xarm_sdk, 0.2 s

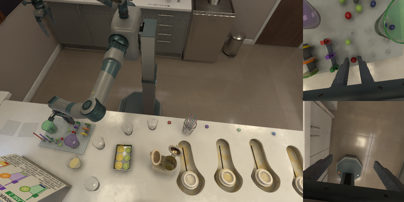R 621 1 396, 0 0 -100, 0 -100 0, 128. L 404 574 34, 0 0 -100, 98 -18 0, 26. Base. Camera -222 1100 1202, 4 -55 -83, -100 -9 1
right.set_servo_cartesian([621.1, 1.5, 396.3, 179.9, 0.1, 0.0])
right.set_gripper_position(850)
left.set_servo_cartesian([404.1, 574.0, 34.0, 179.8, 0.1, 79.5])
left.set_gripper_position(174)
base.move(0.0, 0.0, 0.0)

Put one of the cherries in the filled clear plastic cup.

right.set_servo_cartesian([621.0, 1.4, 396.2, 179.9, 0.1, 0.0])
left.set_servo_cartesian([404.5, 573.7, 24.6, 180.1, -0.3, 79.5])
